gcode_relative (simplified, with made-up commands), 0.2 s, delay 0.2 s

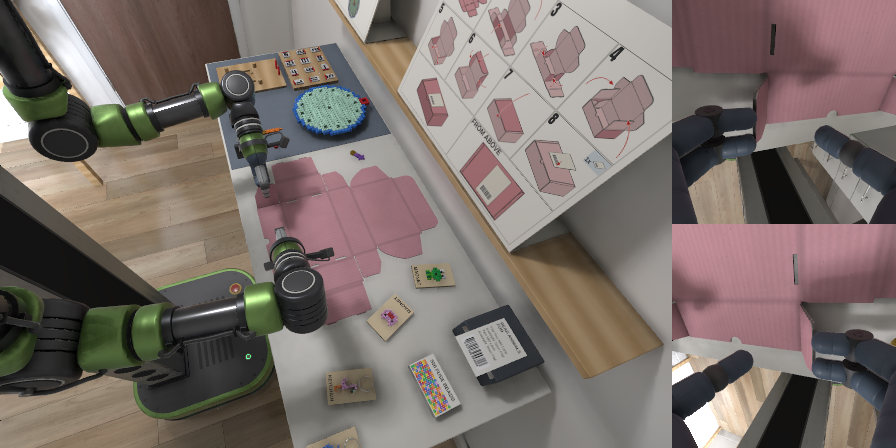R 363 -105 65, 0 37 -93, 0 -93 -37, 44, tips 0 -32 129, 12 28 129, -12 28 129. L 358 111 65, 0 -37 -93, 0 -93 37, 43, tips 0 32 130, 12 -28 129, -12 -28 129. Base. Camera 346 -415 723, 20 49 -85, 95 -32 3

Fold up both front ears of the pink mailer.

T1 G91 G1 X0.0 Y14.6 Z-7.3 A3.0 B-1.8 C-1.0 S43.3
T1 M100 (index) 0.0 2.1 0.9
T1 M100 (middle) 0.0 1.7 1.1
T2 G91 G1 X0.0 Y-14.6 Z-7.1 A-3.1 B-1.7 C1.1 S43.3
T2 M100 (index) 0.0 -2.5 1.5
T2 M100 (middle) 0.0 -1.5 1.6
